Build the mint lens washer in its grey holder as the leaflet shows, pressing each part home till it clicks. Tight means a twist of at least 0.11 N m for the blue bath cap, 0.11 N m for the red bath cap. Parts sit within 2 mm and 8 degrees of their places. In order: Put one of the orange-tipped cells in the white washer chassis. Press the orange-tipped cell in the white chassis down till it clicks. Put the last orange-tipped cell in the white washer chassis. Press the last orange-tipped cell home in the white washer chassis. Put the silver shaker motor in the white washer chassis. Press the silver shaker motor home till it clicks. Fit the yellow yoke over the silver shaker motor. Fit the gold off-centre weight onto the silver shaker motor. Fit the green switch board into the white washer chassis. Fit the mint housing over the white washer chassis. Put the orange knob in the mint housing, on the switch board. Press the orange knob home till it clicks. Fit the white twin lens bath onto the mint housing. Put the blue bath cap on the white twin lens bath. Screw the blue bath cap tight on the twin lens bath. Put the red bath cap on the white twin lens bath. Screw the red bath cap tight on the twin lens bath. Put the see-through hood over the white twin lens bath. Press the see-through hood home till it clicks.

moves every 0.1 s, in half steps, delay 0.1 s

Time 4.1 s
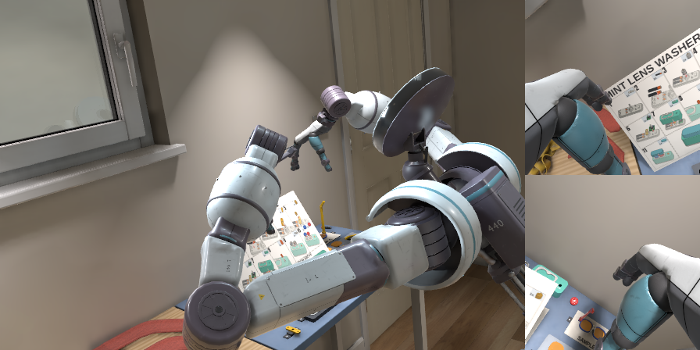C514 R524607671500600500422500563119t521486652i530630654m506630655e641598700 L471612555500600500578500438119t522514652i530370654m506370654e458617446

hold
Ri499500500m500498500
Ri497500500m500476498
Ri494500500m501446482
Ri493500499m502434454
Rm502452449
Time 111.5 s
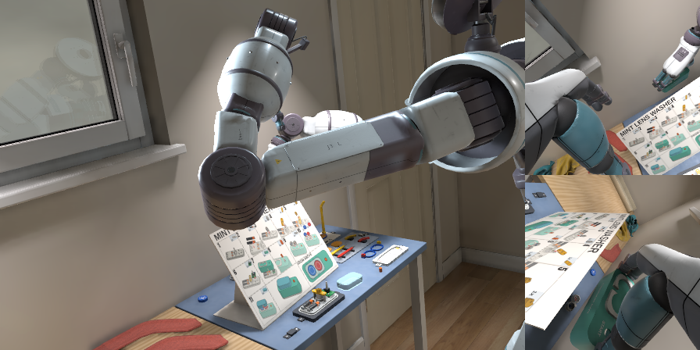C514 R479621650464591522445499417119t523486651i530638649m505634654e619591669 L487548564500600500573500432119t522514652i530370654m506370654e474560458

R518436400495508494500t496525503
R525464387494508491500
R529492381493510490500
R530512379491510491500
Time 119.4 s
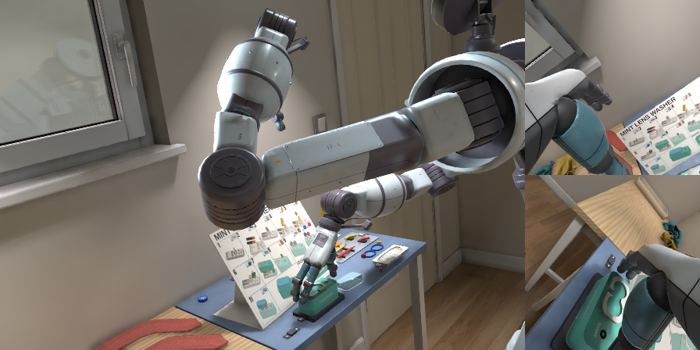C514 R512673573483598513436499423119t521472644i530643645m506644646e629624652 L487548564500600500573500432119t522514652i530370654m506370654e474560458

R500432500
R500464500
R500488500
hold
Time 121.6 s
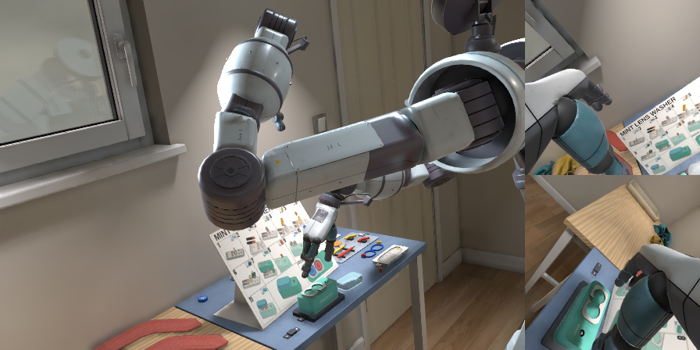C514 R515656575484598513433499426061t522504653i522617655m508554593e628619655 L487548563500600500573500432119t522514652i530370654m506370654e474560458

R529508525497512498500t501510494i500489500
R532512528497514498500t502511486i500490494
R535514530497516498500t502510483i501490488
R538518532497516498500t501506487i502491484e555502513
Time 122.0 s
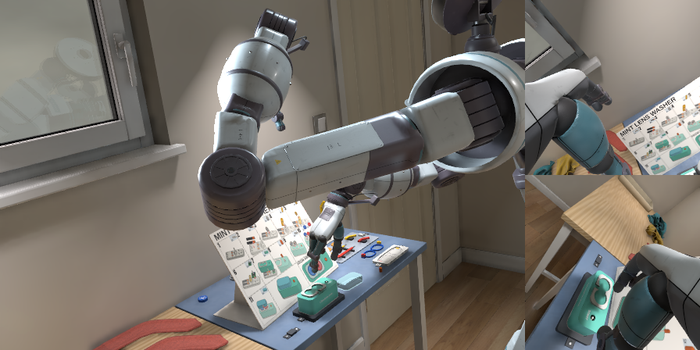C514 R521658580486598512426498433038t523519644i522601651m508554593e636621657 L487548563500600500573500432119t522514652i530370654m506370654e474560458

R537516534497516498500t501506493i503492487
R537516534497516498500t500508497i502491492
R538516532496516499500t500510498i502490497
R537516534496516499500i501491499
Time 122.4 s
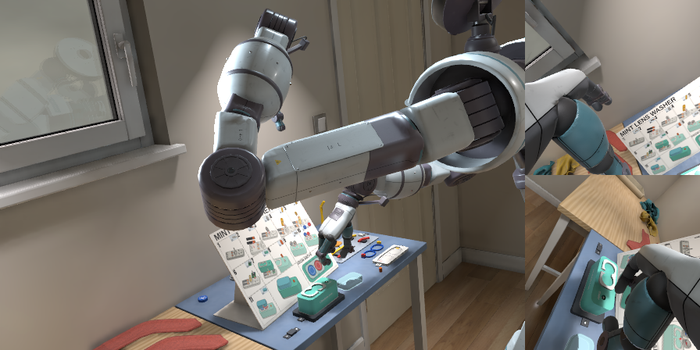C514 R529661587489599511419498442023t524528634i525589635m508554593e648621659 L487548564500600500573500432119t522514652i530370654m506370654e474560458

R538518532497516498500t500504500i501495500
R535518533497516498500t500504500i500495500
R537518531497516498500t500497500i500498500
R537516531496516499500t501505497i502490496m500500497
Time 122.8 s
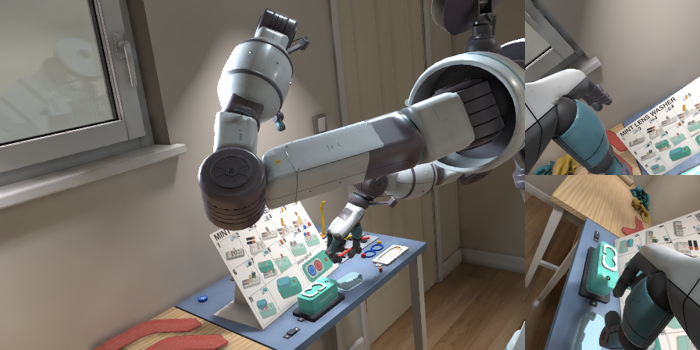C514 R536664594491599509413497451012t524535633i526581635m508554593e660622660 L487548563500600500573500432119t522514652i530370654m506370654e474560458

R537516534497516500500t500499500i500498500m500501500
R537516534496516499500t500503501m500500501
R537516534496516499500t500500501i500500501
R538518532497516498500t501510496i502491496m500500497
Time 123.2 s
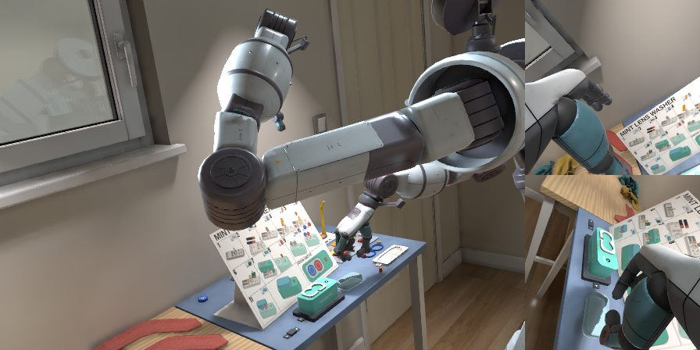C514 R544668601493599507408496462010t524536633i526578635m508554592e672621660 L487548563500600500573500432119t522514652i530370654m506370654e474560458

R538518532496516499500t500501500i500501500m500501500
R538516532496516499500m500500501
R539518535497516500500
R537516534497516500500
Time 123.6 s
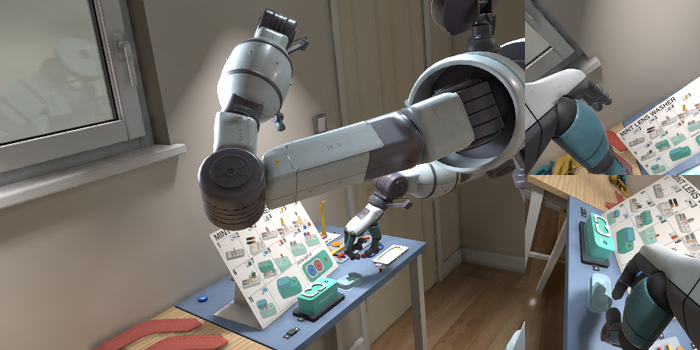C514 R552671607494600505404495473007t524538633i527577635m508554592e684619659 L487548563500600500573500432119t522514652i530370654m506370654e474560458

R538518532496516499500
R535516533496516499500e547480499
R534516532496516499500e546480498
R533516529497514500500e542482496
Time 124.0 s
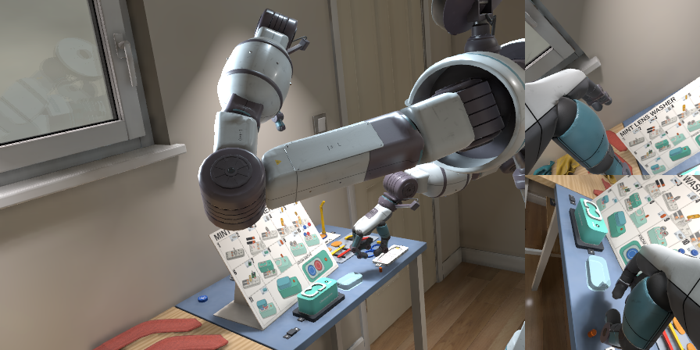C514 R560675614494600502401495485009t524537633i526578635m508554593e695616659 L487548563500600500573500432119t522514652i530370654m506370654e474560458

R530516527497514500500e539486494
R526516521497512500500
R520514520497510500500
R517516514500506500500
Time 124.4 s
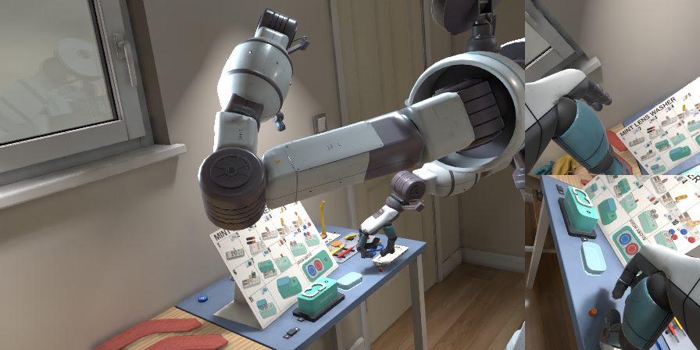C514 R566678619494600500400494494009t524537633i526578635m508554593e703612658 L487548563500600500573500432119t522514652i530370654m506370654e474560458

R512514511500504500500
R507512507500504500500
R505508504
hold
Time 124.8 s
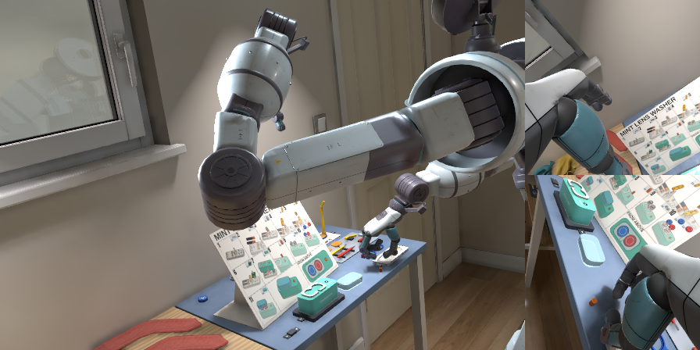C514 R568681622494600500400494497009t524537633i526578635m508554593e706612657 L487548563500600500573500432119t522514652i530370654m506370654e474560458

R500500500
hold
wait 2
R495504489
R494508478
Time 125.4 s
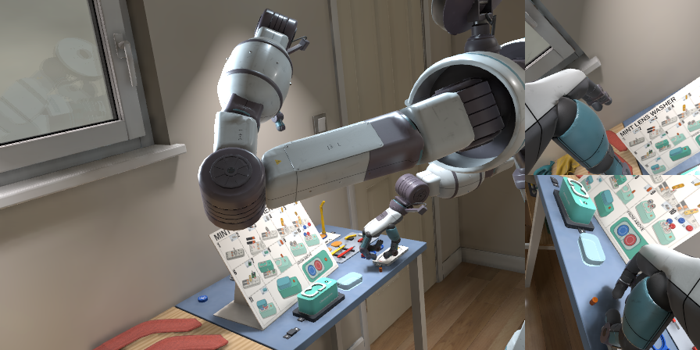C514 R568681621494600500400494497009t524537633i526578635m508554593e706612657 L487548563500600500573500432119t522514652i530370654m506370654e474560458

R492516470
R491522471
R495530479498500499500
R499532492
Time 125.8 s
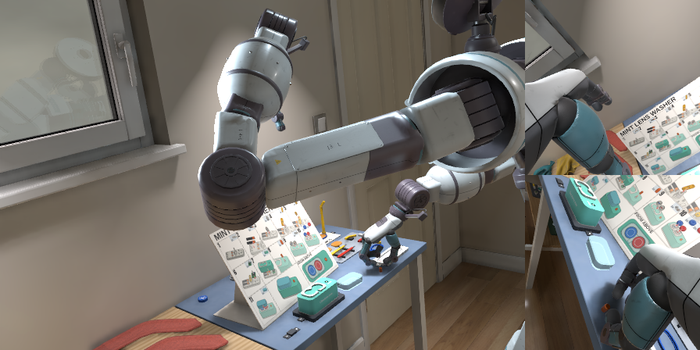C514 R566684616494600500400494497009t524537633i526578635m508554593e704616654 L487548563500600500573500432119t522514652i530370654m506370654e474560458

R500524500
R500514500
R500506500
hold
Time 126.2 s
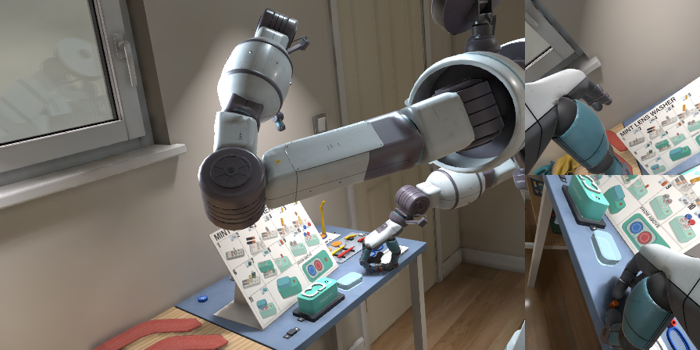C514 R567689615495600499400495497009t524537633i526578635m508554593e704619653 L487548564500600500573500432119t522514652i530370654m506370654e474560458

hold
Rt500501500
hold
R500498500
R500494500t500502500i500499500
Rt500505500i500496500
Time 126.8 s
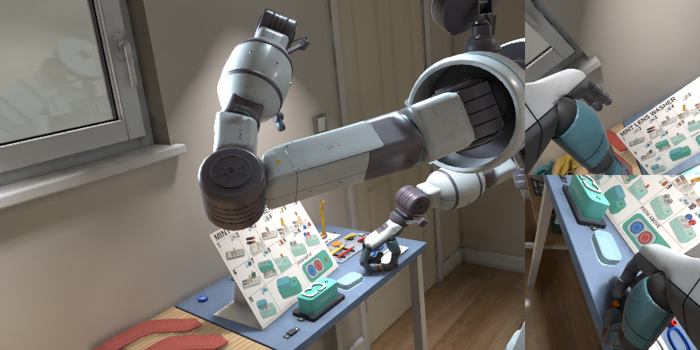C514 R567689615495600499400495497008t524538633i526578635m508554593e704619652 L487548564500600500573500432119t522514652i530370654m506370654e474560458

hold
Ri501496500
Rt500502500i501496500
Rt500503500i501496500
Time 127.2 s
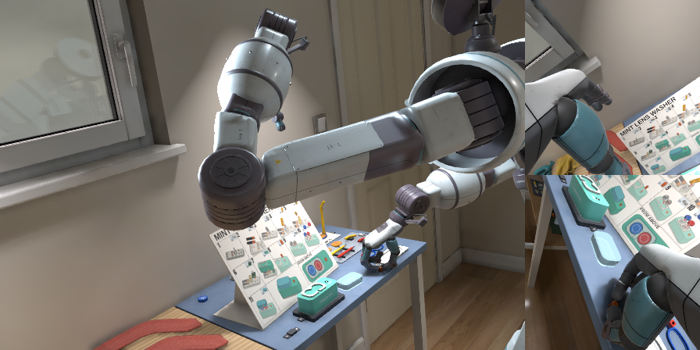C514 R567688615495600499400495497001t524543633i527574635m508554593e704619653 L487548563500600500573500432119t522514652i530370654m506370654e474560458

Rt500503500i500496500
Rt500499500i499500500
Rt500501499i500499499m500500498
Rt500502498i500498498m500499496
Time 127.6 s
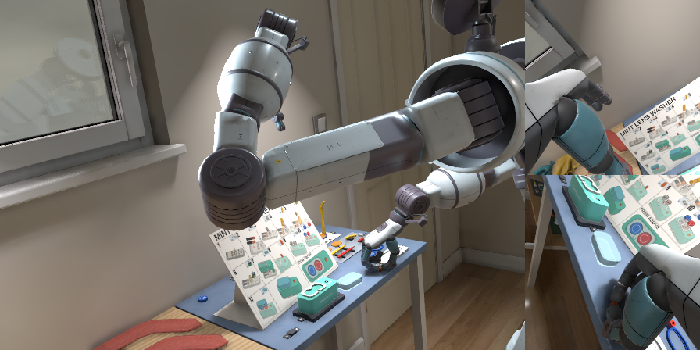C514 R566688615495600499400495497000t524543634i527572635m508554593e704619653 L487548563500600500573500432119t522514652i530370654m506370654e474560458

Rt501504499i501497499
Rm500500496
R500498500m500500496
R500492500t500503499i500497499m500500496
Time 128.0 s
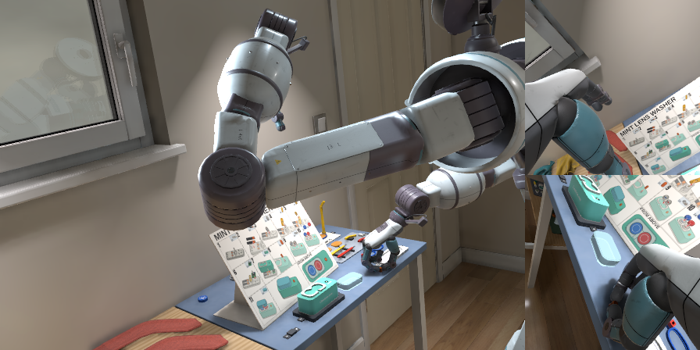C514 R566688615495600499400495497000t524545633i528571635m508554588e704619653 L487548563500600500573500432119t522514652i530370654m506370654e474560458

R500484500i500496499m500500496
R498474499m500500496
R494466495500502500500
R476464482500512500500m500501498
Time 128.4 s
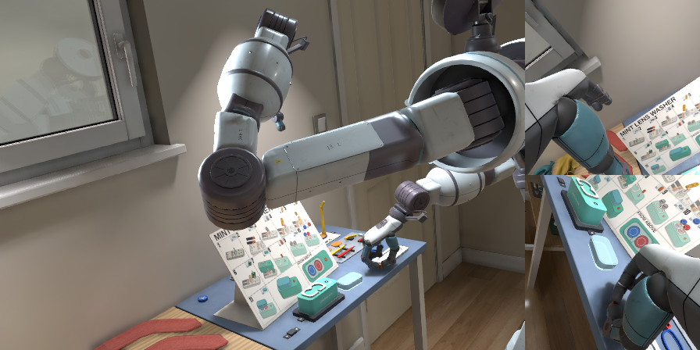C514 R566684615495600500400495497000t524545633i527571636m508554583e704618653 L487548564500600500573500432119t522514652i530370654m506370654e474560458

R457468467500522500500
R436472449500534500500e425586453
R418474439503542500500e397604434
R409472435503546500500
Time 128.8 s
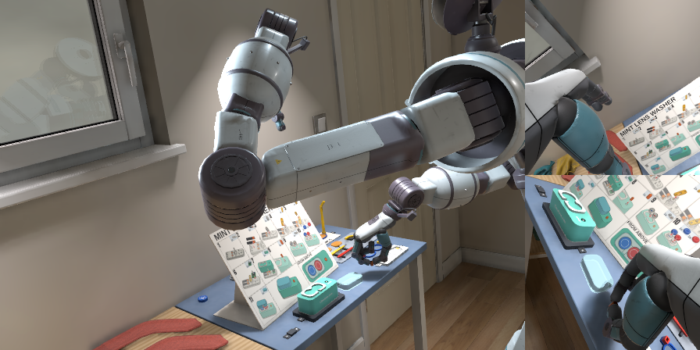C514 R557678608494600500401495516000t524545633i527571636m508555581e696627649 L487548564500600500573500432119t522514652i530370654m506370654e474560458

R407472433503546500500
R409474432503546500500
R411474431503546500500e358576393
R415476436503544500500e366556401
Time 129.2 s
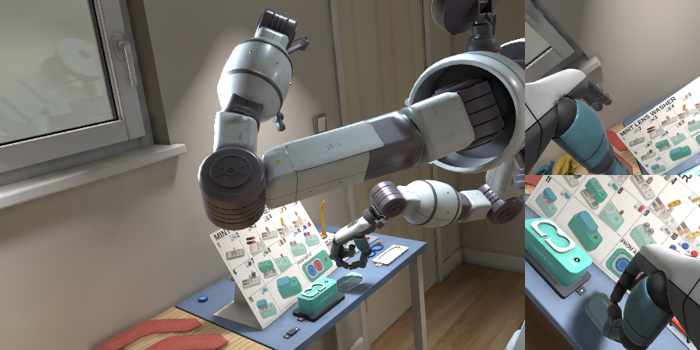C514 R538672594495600502412495546000t524545633i527571636m508555581e670648630 L487548564500600500573500432119t522514652i530370654m506370654e474560458

R425484443503538500500e382538410
R444494457503528500500e414524431
R464504472502520501500e448514453
R482506487502510501500
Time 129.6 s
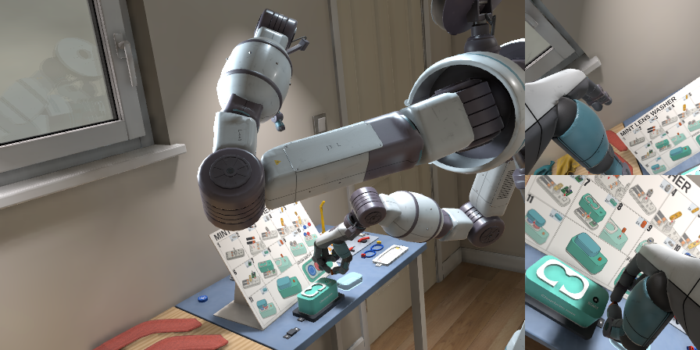C514 R525669585496600503424495565000t524545633i527571636m508555581e646657612 L487548563500600500573500432119t522514652i530370654m506370654e474560458

R494502495
hold
hold
R490502493497500500500
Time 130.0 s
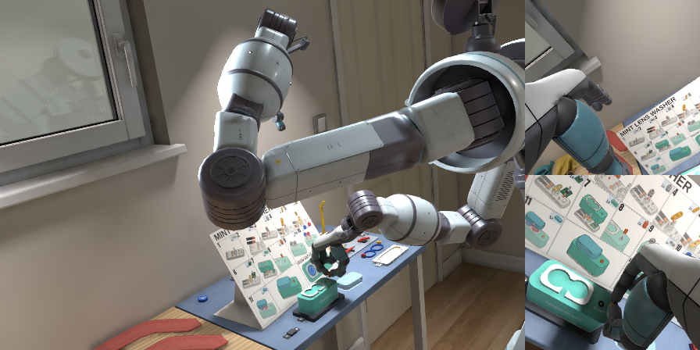C514 R523670583496600504427494568000t524545633i527571636m508555581e643658609 L487548564500600500573500432119t522514652i530370654m506370654e474560458

R481502489494500501500
R482504487
R490506493
R498508496
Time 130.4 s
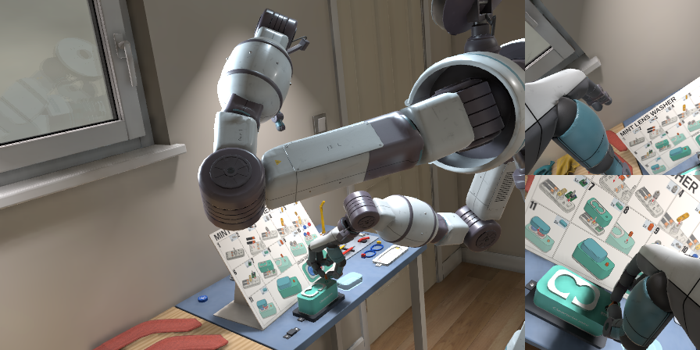C514 R520671581496600502427496569000t524545633i527571636m508555581e641658607 L487548563500600500573500432119t522514652i530370654m506370654e474560458

R501508498
R502508501
R500506503
hold
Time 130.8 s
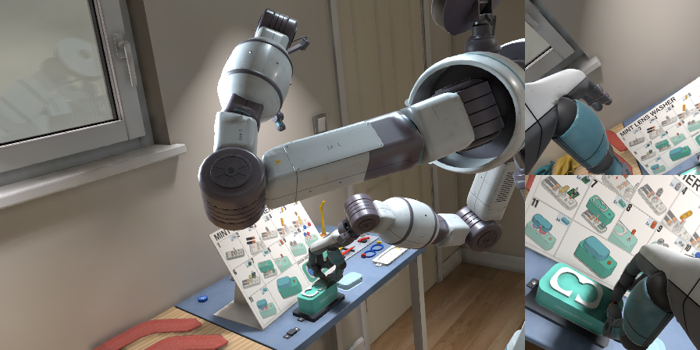C514 R520672581495600502427496568000t524545633i527571636m508555581e642658607 L487548564500600500573500432119t522514652i530370654m506370654e474560458

R499502502
R499504502
R500504503
R500502503
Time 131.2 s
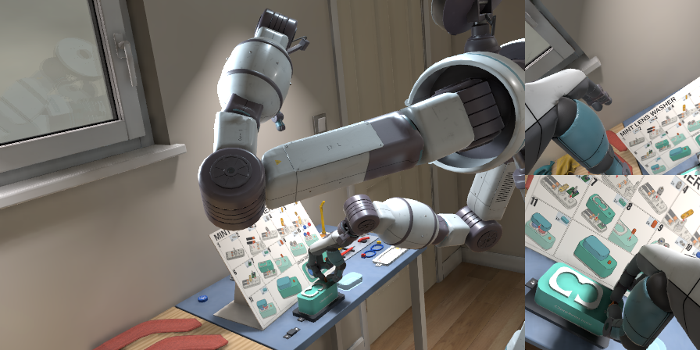C514 R520673581495600502427496569000t524545633i527571636m508555581e642658607 L487548563500600500573500432119t522514652i530370654m506370654e474560458

hold
R499502502
hold
R501502498
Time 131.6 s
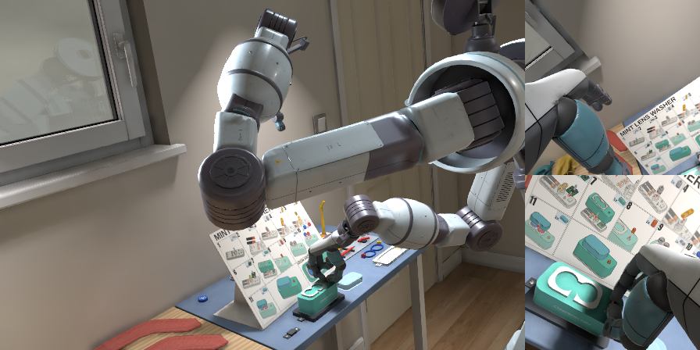C514 R520673582496600502427496569000t524545633i527571636m508555581e642658607 L487548563500600500573500432119t522514652i530370654m506370654e474560458

hold
hold
R498500499
hold
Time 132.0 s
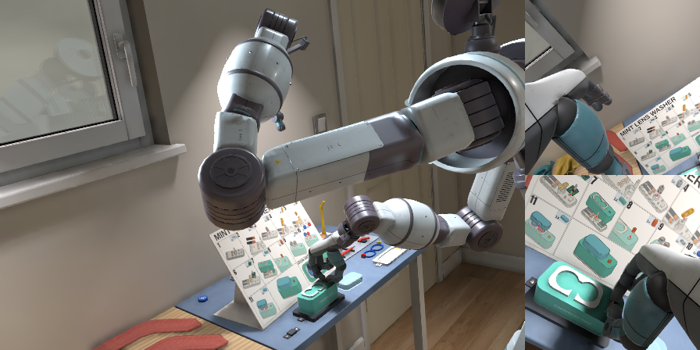C514 R520674581495600502427496569000t524545633i527571636m508555581e642658607 L487548563500600500573500432119t522514652i530370654m506370654e474560458

hold
hold
Rt500501500i500498499
Rt500501500i500499500
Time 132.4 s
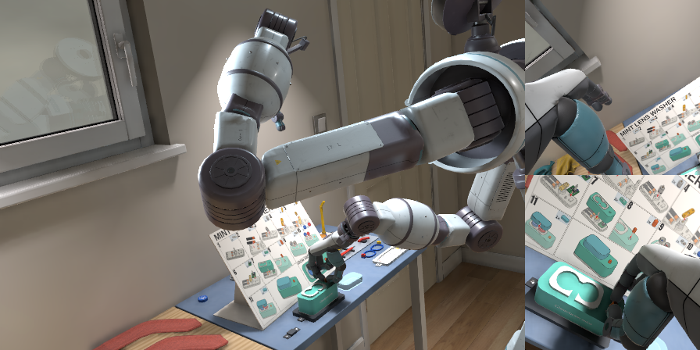C514 R520674581495600502427496569000t524545633i527571636m508555581e642658607 L487548563500600500573500432119t522514652i530370654m506370654e474560458

Rt500499500i500501500
hold
Rt500499499i500501499
Rt500498500i500502500
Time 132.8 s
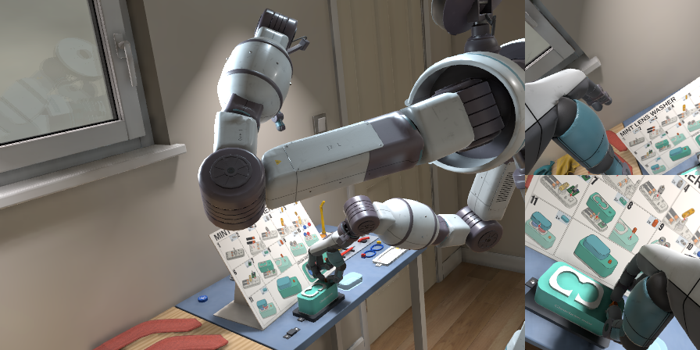C514 R520674581495600502427496568000t524543634i527572636m508555581e642658607 L487548563500600500573500432119t522514652i530370654m506370654e474560458

Rt500497500i499503500
Rm500500501
Rt500499500i500502500m500499506
Rm500500507
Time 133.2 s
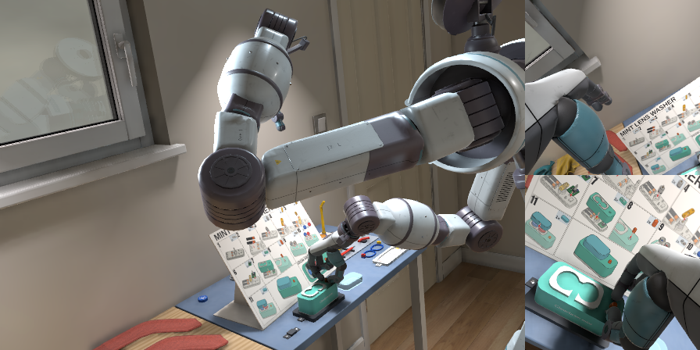C514 R520674581495600502427496569004t524541633i526575636m508555582e642658607 L487548563500600500573500432119t522514652i530370654m506370654e474560458

R500496500t500501500m500500508
R500488500m500500506
R500482500500500497500m500500504
R502484501501502496500
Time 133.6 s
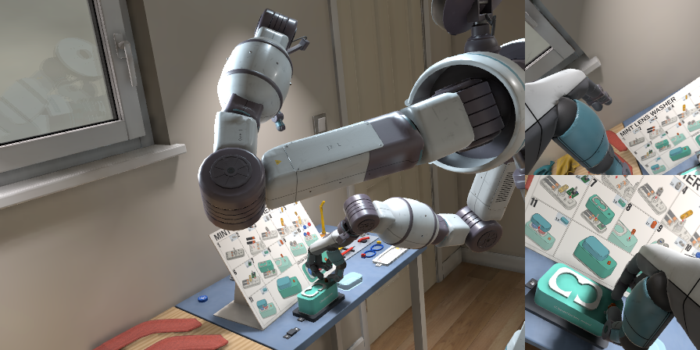C514 R520673581495600502427496568003t524541633i527576636m508554591e642658607 L487548563500600500573500432119t522514652i530370654m506370654e474560458

R500490500
R500496500501500498500
Rm500500501
hold
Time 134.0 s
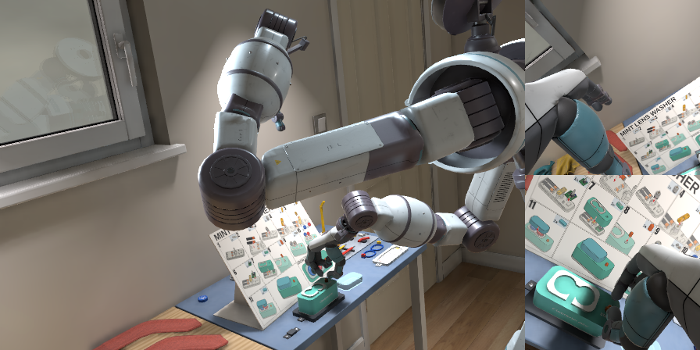C514 R520670581497600502428497569003t524542633i527576636m508554592e640658606 L487548563500600500573500432119t522514652i530370654m506370654e474560458

Rt500502500i500498500
Rt500505500i500494500
hold
Rt500504500i501494500
Rt500503500i501494500
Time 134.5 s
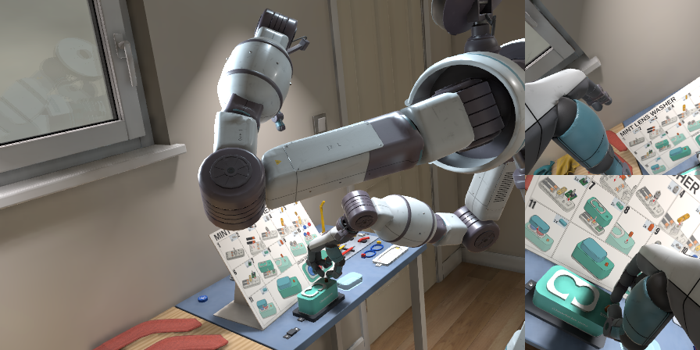C514 R520670581498600502428497569000t524546633i527570636m508554593e640658606 L487548563500600500573500432119t522514652i530370654m506370654e474560458

Rt500503500
Rt500504500
R500506500t500501499i500497499
R500512500t501508496i501491495m500500497e504498505
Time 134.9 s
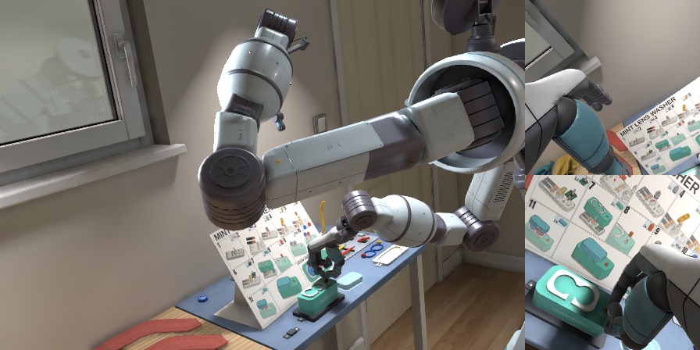C514 R520670581497600502428497569000t524549634i528566636m508554593e640658606 L487548563500600500573500432119t522514652i530370654m506370654e474560458

R501516498t501504497i501494496m500499496
R500514500t501502499i501498499m500499496
R501516498t501504498i501496498m500500496
R500518500t502512494i502489494m500500496
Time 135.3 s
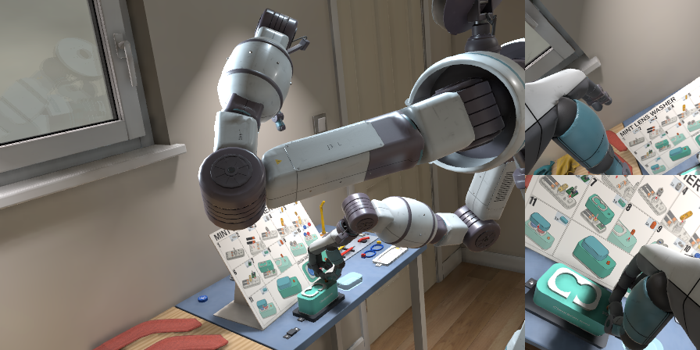C514 R520672581497600502428496569000t524549632i528564634m509553589e640658607 L487548563500600500573500432119t522514652i530370654m506370654e474560458

R500518500t503518490i503483489m500500496
R501516498t504519490m500500496
Rm500500496
Ri503483490m500500496
